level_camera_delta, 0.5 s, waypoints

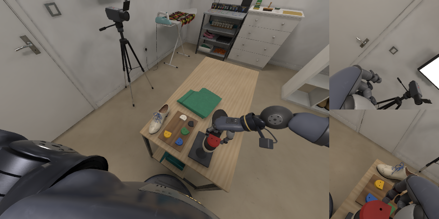R 226 472 197, -10 98 -15, -86 -1 50, 31, tips 15 15 124, 15 77 126, 6 45 62, -10 43 56, -22 42 51. L -294 -7 470, 22 18 96, 97 -12 -20, 72, tips 15 12 123, 15 -105 124, 6 -44 75, -10 -40 66, -21 -39 59. Camera 728, 0 79 61, 100 0 0

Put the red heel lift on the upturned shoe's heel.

R500503500500500500484t501515498i501485498m500500500r500500500l501499500 L500500500500500500500t500500500i500500501m500500501r499500500l500501500
